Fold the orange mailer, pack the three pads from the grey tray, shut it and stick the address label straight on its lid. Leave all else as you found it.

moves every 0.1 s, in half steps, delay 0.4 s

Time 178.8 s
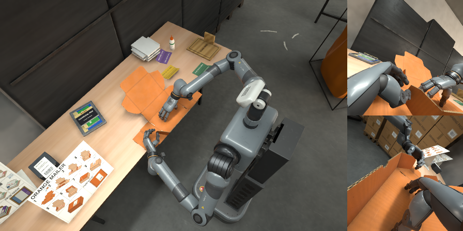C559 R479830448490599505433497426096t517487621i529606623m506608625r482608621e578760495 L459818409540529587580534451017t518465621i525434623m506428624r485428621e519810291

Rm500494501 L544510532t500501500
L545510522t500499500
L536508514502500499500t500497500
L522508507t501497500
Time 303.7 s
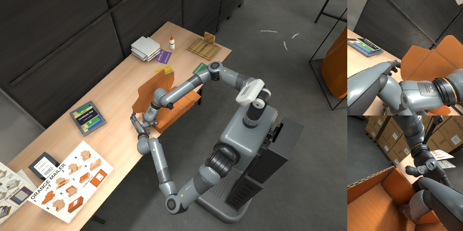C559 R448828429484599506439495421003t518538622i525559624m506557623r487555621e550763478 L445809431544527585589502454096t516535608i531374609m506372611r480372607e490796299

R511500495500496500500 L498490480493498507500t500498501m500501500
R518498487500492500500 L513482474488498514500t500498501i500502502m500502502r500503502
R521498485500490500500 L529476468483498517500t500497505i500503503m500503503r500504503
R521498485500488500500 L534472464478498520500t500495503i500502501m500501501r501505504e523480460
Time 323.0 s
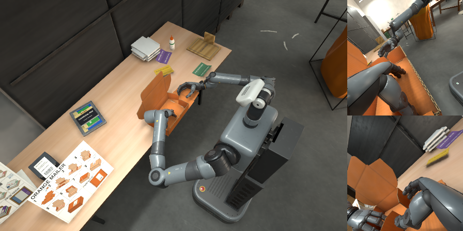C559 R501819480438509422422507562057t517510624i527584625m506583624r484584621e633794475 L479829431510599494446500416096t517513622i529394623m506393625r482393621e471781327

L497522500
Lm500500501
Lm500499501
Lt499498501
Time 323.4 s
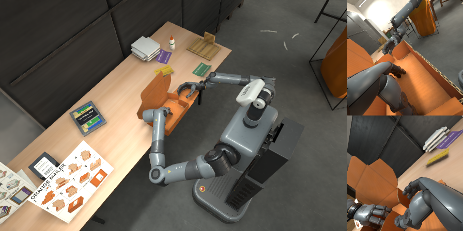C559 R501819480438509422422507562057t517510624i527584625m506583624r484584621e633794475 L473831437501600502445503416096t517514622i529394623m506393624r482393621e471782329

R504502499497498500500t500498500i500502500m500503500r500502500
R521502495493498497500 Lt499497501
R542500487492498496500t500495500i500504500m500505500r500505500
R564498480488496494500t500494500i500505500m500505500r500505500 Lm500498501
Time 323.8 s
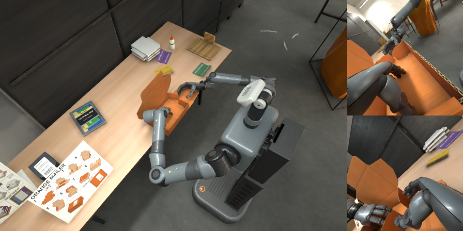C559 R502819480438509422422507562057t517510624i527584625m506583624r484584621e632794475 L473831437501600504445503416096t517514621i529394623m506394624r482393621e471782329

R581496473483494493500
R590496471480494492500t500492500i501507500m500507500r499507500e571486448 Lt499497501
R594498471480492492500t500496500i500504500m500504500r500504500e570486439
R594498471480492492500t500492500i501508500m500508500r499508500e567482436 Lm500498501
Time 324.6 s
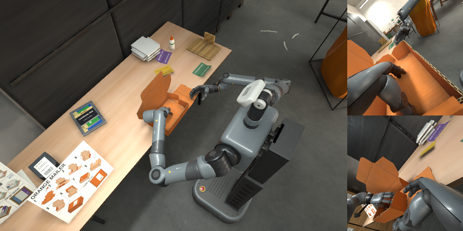C559 R524818472442501419421522557075t517501624i528592625m506592625r483592621e652787464 L473831437501600504445503416096t517514622i529394623m506393624r482393621e471782329

R493568497500508500500 Lm500498500
R484560501500508500500r500501500
R475544510499506498500
R465520517
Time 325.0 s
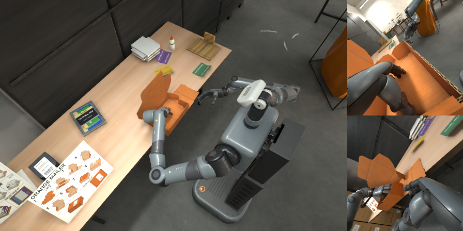C559 R540824466442495419422531554091t516493623i529601625m506600625r483600621e660788452 L473831437501600504445504416096t517513622i529394623m506393625r482393621e471782329

R460500523502502499500t500506500i500496500m500495500r500496500 Lm500498501
R460490523506500498500
R464484522510500498500t500509500i499492500m500491500r501491500
R472478519513500498500t500511500i499490500m500488500r501489500
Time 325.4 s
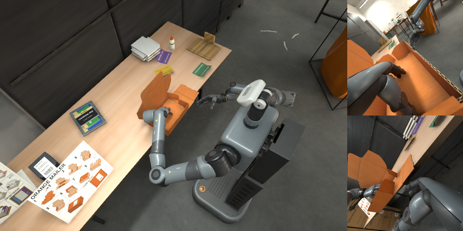C559 R537836466437494422425531558093t516492623i529602625m506602625r482602621e656796449 L473831437501600504445503416096t517513622i529394623m506393624r482393621e471782329

R480474514517498500500t500505500i499490500r501489500 Lt498497501
R488468504526496502500t500506500i500497499m500495500r500496500 L497522500
R491468501532494504500i500497500m500497500r500497500e509478516 Lt498496501m500499500
R489474505534494510500i500500499e499496506
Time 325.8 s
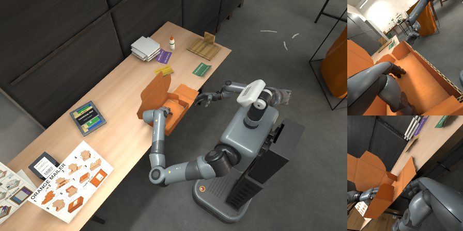C559 R529834470437498422425529560081t517498624i528596625m506596625r483597621e652797455 L473831437501600504445503416096t517513622i529394623m506393625r482393621e471782329

R489484508533492516500t500508500i500496500m500497499r500497500e491516494
R487488506531490517500t501515499i499493500m500495499e486526488 Lm500501500
R487490509531490517500t501512500e483526490 Lt497496501
R484490509533488519500t500496500i500498500m500501501 Lm500501501
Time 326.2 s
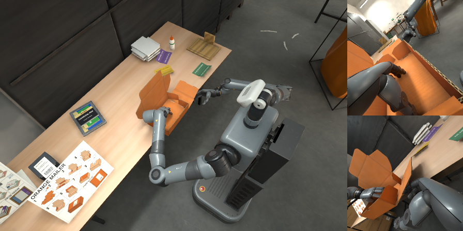C559 R527828471439511422423517562065t517506624i527589625m506586625r484588621e652793459 L472831437501600504446503416096t517513622i529394623m506392625r482393621e471782329

R486490508531486517500m500502501
R486488508531486517500r500499500 Lm500502501
R481488508530486518500t500497500 Lm500502501
R480490509528486519500
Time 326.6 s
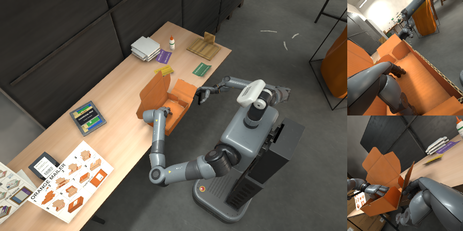C559 R525825472442524422419493558047t517518623i527582625m506582624r484584621e650796457 L472831437500600503446503416096t517513622i529394623m506391624r482393621e470782329

R478490510527486520500t500501500m500499500r500499500 Lm500503502
R478490510527484520500i500503500
R476490512527482520500i500501500r500499500 Lt497495501
R474490511525482522500i500502500
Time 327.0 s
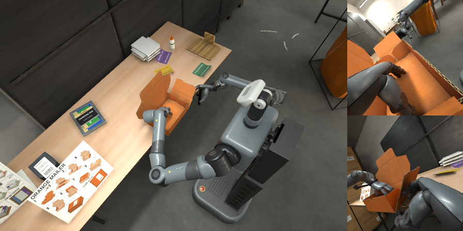C559 R523823474446534423416472547056t517510624i527581625m506583625r484584621e645802457 L472831437500600503446503416096t517513622i529394623m506391624r482393621e470782329

R474488511522484521500t500501500i500501500m500499500r500499500e456510521 Lm500503501
R472488509522484521500 Lt498494501m500504501
R472490509523482523500t500501500i500501500r500499500 Lt498494502
R471488508523480523500t500501500 Lt498493502
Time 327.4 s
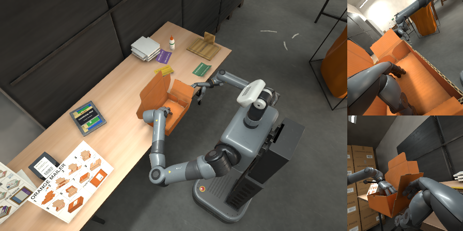C559 R519821476449542425419448526055t517511624i527581625m506583625r484583621e636807459 L472831437500600504446503416096t517513622i529394623m506392624r482393621e471782329

R470488506522482521500 Lt498492502
R469488505522482521500 Lt498492502m500505502
R468488503522482524500t500501500i500501500m500499500r500499500
R468488503522480524500 Lt498491502
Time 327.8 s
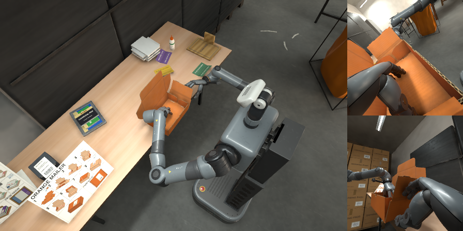C559 R515818477451546426425434508054t517511624i527581624m506582625r484582621e626809463 L472831437500600503446503416096t517514621i529394623m506392624r482393621e471782329

R467488501519480523500t500501500
R466488500519480523500i500501501 Lm500506502
R464488498519482523500t500501500i500500501m500499500r500499500 Lt498490503
R464488498517482525500 Lm500507502
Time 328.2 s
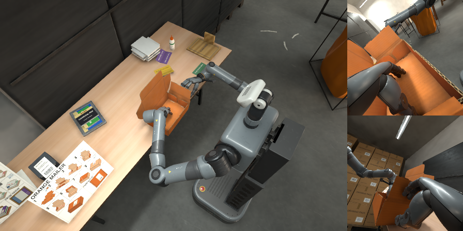C559 R508815478452551428441421483053t517512624i527580624m506582625r484582621e614810467 L472831437500600503446503416096t517513622i529394623m506391624r482393621e471782329

R473492499514484520500
R484498501507492510500 Lt498490502
Ri500502500 Lm500507501
R497502502 Lt498491502m500508501
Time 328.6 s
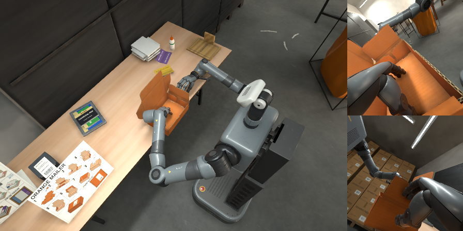C559 R502812477453553429460416464051t517513624i527580625m506581625r484581621e601808471 L472831437500600503446503416096t517513622i529394623m506391625r482393621e471782329

Ri500502499
Lt499490502
Lm500508502
Lm500509502
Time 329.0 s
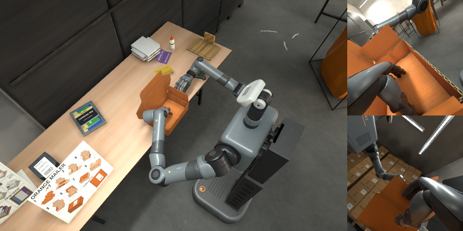C559 R499810477454553429471415456050t517513624i526579625m506580625r484581621e595807472 L472831437500600503446503416096t517512622i529394623m506391625r482393621e470782329

Lt499489503
Lt499490502
Lt499492502
Lt499493501m500510502
Ri500501501 Lt499494501
Lt498495501m500510503
hold
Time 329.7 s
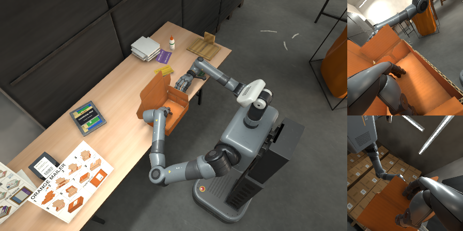C559 R499810477453553429471415456050t517513624i527580624m506580625r484581621e595807472 L472831437500600503446503416096t517513622i529394623m506392624r482393621e470782329

hold
Lm500510502
Lt499495500
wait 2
R484506491493500505500 Lt500494502
R475508478487498509500i500502500
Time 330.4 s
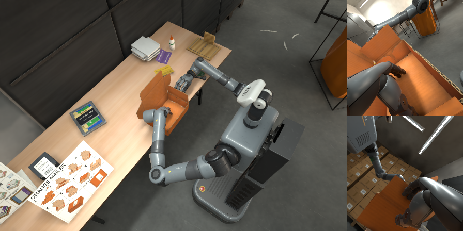C559 R499810477454553429471415456050t517513624i527580625m506580625r484581621e595807472 L473831437500600504446503416096t516512622i529394623m506393625r482393621e470782329

R471510469i500502499e486508488
R473512468500500500500t500499500i500503499m500501500r500501500
R476512473511500492500m500502500
R480514478521500485500t500498500i500501500m500505501r500502500 Lt500495501
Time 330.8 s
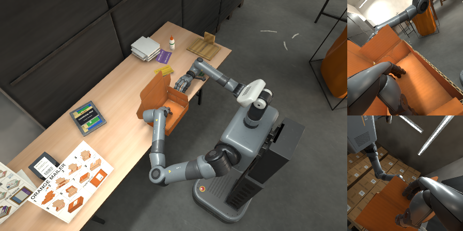C559 R497811476452549427473413459050t517513624i527580625m506580625r484581621e594807472 L473830437500600503445503416096t516512621i529394623m506393625r482393621e470782329

R483514483528500481500
R488514486529500479500m500504501
R491512491523500484500
R493510497511500492500
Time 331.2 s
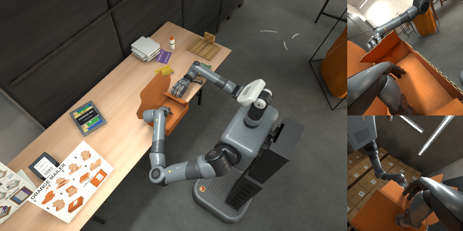C559 R493812470453550427473413458051t517513624i527582624m506579624r484581621e592808470 L473830437500600504445503416096t516512622i529394623m506394625r482393621e470782329

Lt501496500m500509501
hold
R496502501m500499500 L497502502500500500500
Ri500499500 Lt501496501
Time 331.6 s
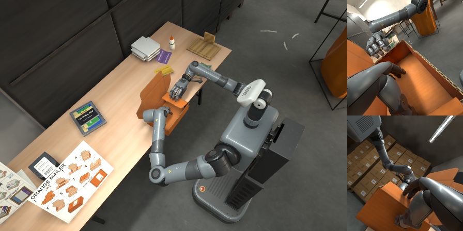C559 R492815468461569439463427442056t517511624i527583624m506584625r484582621e594806473 L473830437500600503445503416096t516512622i529394623m506393625r482393621e470782329

Rm500498500 Lt500499501m500505501
Rt499501500m500497500 Lt500502500m500499500
Lm500497500
Rm500496500 Lt500501500m500496500
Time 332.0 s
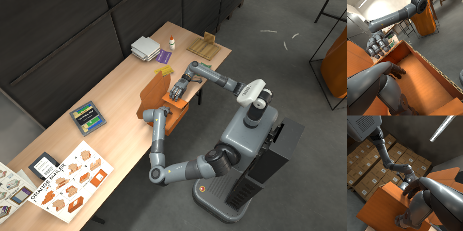C559 R491815468461569439463428442056t517511624i527583624m506585625r484582621e594806473 L472830438500600504445503416096t517509622i529394623m506399625r482393621e470782329

R498504501503500498500t500502500i500499500m500499500r500496500 L500508497499500498500m500495500
R493510500513500494500t500507499i500496500m500498499r500495500 L499512496t500499500m500494499
R489516498522500487500 L500520493496500498500m500495499
R488520496526500484500t500506500i500495500m500497500r500497500 L499526491495498496500t501498500m500495499
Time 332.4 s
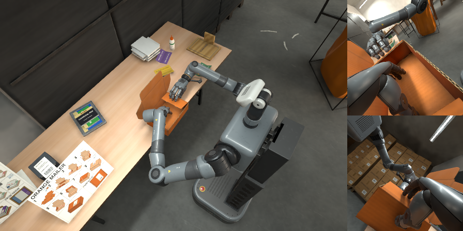C559 R491815468461569439462428442056t517511624i527582624m506584625r484582621e594806473 L472830438500600504445503416096t517510622i529394623m506399625r482393621e470782329

R484522499529500485500t500505500i500495500m500497500 L499530491
R482522503532502490500i500494500
R479522505534502496500t500504500m500497500r500498499
R480522507535502498500i500495500 Lt503499501
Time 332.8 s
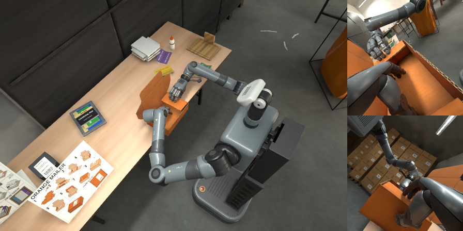C559 R490817468466578448458437434050t517516623i527581624m506583624r485578621e594804475 L472830437500600503446502416096t516510622i529394623m506394624r482393621e470782330

R484522509536504499500 Lm500498501
R487520509533504501500 Lt504499500
R490518510532504500500t499503500i500494500m500498500
R492516510530506498500t500504500i500495500 Lt504500500
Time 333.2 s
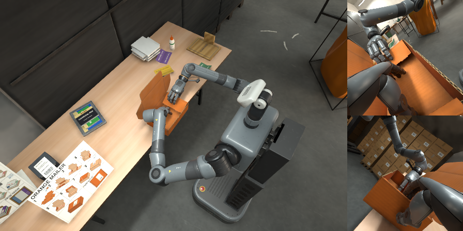C559 R488821469470590468454457422044t517518623i526578624m506580624r485576621e593801478 L472830437500600502446502416096t516509622i529394623m506393624r482393621e470782330

R492512510528506498500t500505500i500495500m500497500
R495512511525506497500t500506499i500494499m500497500 Lt505500501
R494510509525506497500t500506499i499493499m500496500
R494512509527508496500t500506499i499492499m500496500r500499500 Lm500499500
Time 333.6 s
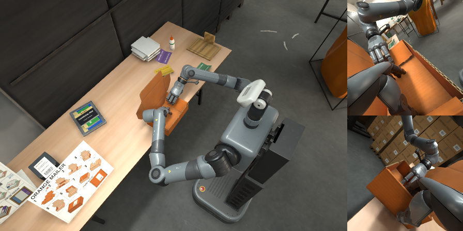C559 R486824471469595492452477415039t517521623i526576625m506578624r485575620e594799479 L472830437500600502446502416096t516509621i529394623m506392624r482393621e470782330

R494508509523506498500t501506499i499493499m500496499 Lt505500500
R499504508513502505500t501506499i499491499m500497500
R500504510505500507500t501506498i499490498m500496499r500499500 Lt506500500
Rt500506498i499489498
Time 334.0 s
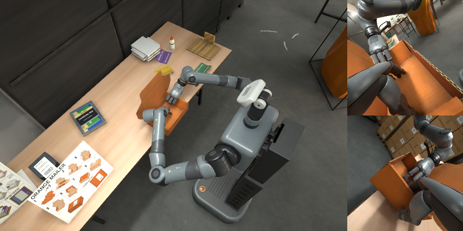C559 R486826472471595509448492415030t517527623i526573624m506575624r485575620e595798481 L472830437500600502446502416096t516509622i529394623m506393625r482393621e470782330

R499504508501500502500t500507498i499488498m500496499r500499500 Lm500500501
R497500507i499488498m500496499r500499500
R497496507t501508498i499487498r500499500
R497492509t501510497i499486497m500496499r500498500 Lt506500500
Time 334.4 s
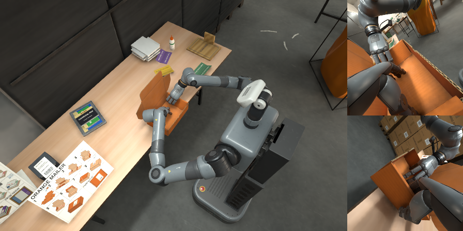C559 R485826473469593520446500416022t518533622i526572624m506571624r485574620e597798481 L472830437500600502445502416096t517508622i529394623m506392624r482393621e470782330

R497490509t501511497i499485497m500495499 Lm500500501
R497490507t501512496i499484496m500494499r500498500
R497490507t501512496i499483496r500498500 Lm500501501
R497490507t501514495i499482495m500493498 Lt506500501
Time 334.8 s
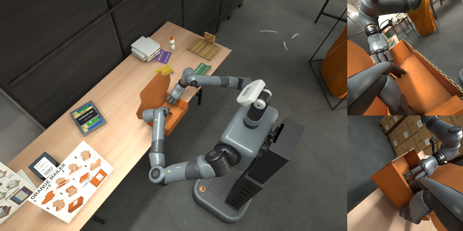C559 R485826473468593520446500416021t517533622i526572625m506570624r485573620e597798481 L472830437500600502445502416096t517508622i529394623m506392624r482393621e470782330

Rt501515495r500498500
Rt501516494i498481495m500493498r500498500
Rt501517494m500492498r500498500
Rt501518493i498480494r500498500
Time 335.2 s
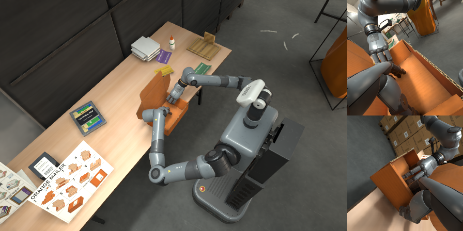C559 R485825473469593520446500416019t518534622i526571625m506569624r485571620e597798481 L472830437500600502445502416096t517509621i529394623m506392625r482393621e470782330

Rt501519492i498481494m500492497r500498500
Rt502520492i498481494m500492497r500497500
Rt502520492
Rm500494498r500497500
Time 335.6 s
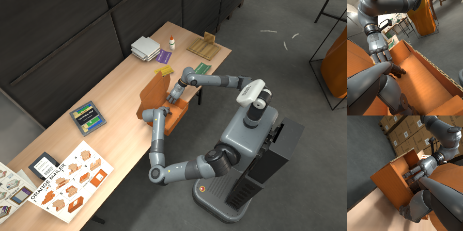C559 R485825474469593520446500416016t518535622i526569625m506568624r485568620e597798481 L472830437500600502445502416096t518509622i529394623m506393625r482393621e470782330

R496492498t502518492i499487496m500495499
R496490498i499486496r500497500 Lm500499500
R497488500t502519491i499486495
R497490500t502520491i499485495m500494498r500498499 Lt504499500
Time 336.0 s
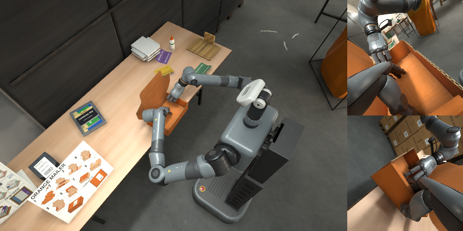C559 R486825474468593520446500416004t518540621i525561623m506562622r486565620e598797481 L472830437500600503445503416096t518510622i529394623m506394625r482393621e470782330

R497492500t502521491r500497499 Lm500499501
Lt504499500
Rt502522490i499485494m500493498r500499500
hold
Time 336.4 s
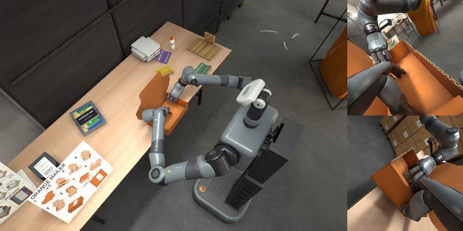C559 R485824474468593520446500416004t518540621i525560624m506561623r486562620e597797481 L472830437501600503445503416096t518510622i529394623m506393624r482393621e470782330

Lt503499500
Lm500499502
hold
R497498500501500502500t501520492i499486495
R499510498507500510500t501515494i499488496m500495498
R500520497511500519500t500512496i499491497m500496498
R505520497514500524500t500511496i500492497 Lt502499501
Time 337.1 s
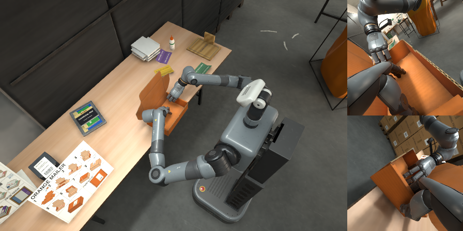C559 R485823474468593520446500416004t517540622i525560624m506560624r486562620e597797481 L472830437501600503446503416096t518510621i529394623m506393624r482393621e470782329

R505522497517500525500t500509497i500494498m500497499
R503526498516500523500t501508497 L504532492495500496500
R503528498515500521500t502508498i500495499m500498499r500501501 Lm500499500
R503530498513500518500t502507498i500496499
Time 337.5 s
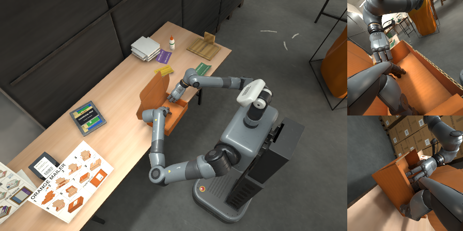C559 R485825474459587526446499416004t517539622i525559624m506560624r486561620e601799480 L471830437500600503446503416096t518510621i529394623m506393625r482393621e470782329

R503530498512500514500t503507498
R503526498512500514500t503509498r500499500
R504530499510500515500
R506532498510498515500t502508497i500495498m500499500
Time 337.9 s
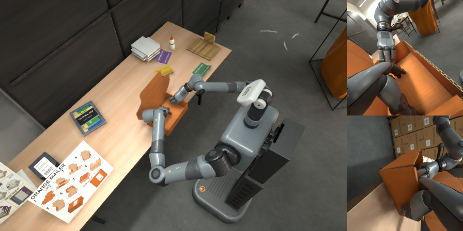C559 R486826474445576535446499416005t515538622i525559624m506560624r486561620e610803476 L472830437500600503446502416096t517509622i529394623m506393625r482393621e470782330

R506532498512498514500r500499500 Lm500501500
Rt501509497 Lm500501500
hold
Rr500499500 L503530493
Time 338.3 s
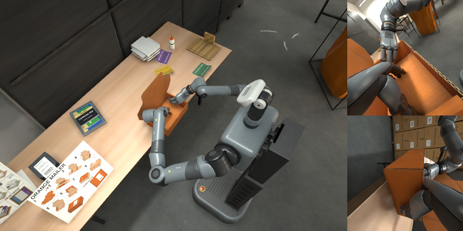C559 R485826473437567540445499416006t516536623i525558624m506559623r486562621e614805472 L472830437500600502446502416096t517509622i529394623m506392625r482393621e470782330

R506534501 L503530493
hold
Rr500499500 Lm500502501
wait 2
Rr500499500
